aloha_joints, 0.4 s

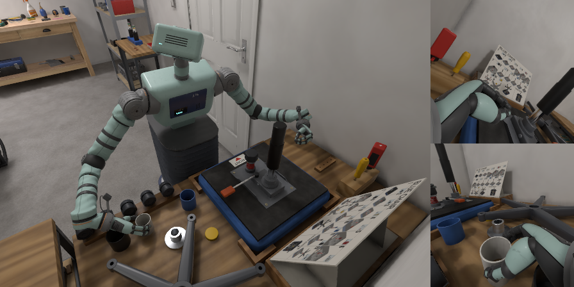R joints 16 50 13 85 131 -92 13, 472 -367 56, -25 70 -67, 94 34 0, 53, tips 13 6 105, 18 71 105, 3 71 105. L joints 14 36 30 98 130 -75 43, 515 359 187, 16 -98 -9, -99 -17 0, 0, tips 12 -35 104, 18 -42 105, 4 -41 105. Torso joints 120. Base. Camera 1040 -335 839, -68 36 -64, 49 87 -3
[0.250, 0.626, 0.528, 1.712, 2.262, -1.301, 0.746, 0.00, 0.012, -0.035, 0.104, 0.018, -0.042, 0.105, 0.004, -0.041, 0.105, 0.278, 0.878, 0.227, 1.486, 2.294, -1.610, 0.226, 0.65, 0.013, 0.006, 0.105, 0.018, 0.071, 0.105, 0.003, 0.071, 0.105, 0.120, 0.000, 0.000, 0.000]

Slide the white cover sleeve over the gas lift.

[0.249, 0.626, 0.528, 1.712, 2.263, -1.301, 0.746, 0.00, 0.013, -0.037, 0.103, 0.017, -0.040, 0.104, 0.003, -0.040, 0.105, 0.273, 0.887, 0.229, 1.504, 2.298, -1.605, 0.240, 0.47, 0.014, 0.016, 0.105, 0.018, 0.065, 0.105, 0.004, 0.066, 0.104, 0.120, 0.000, 0.000, 0.000]
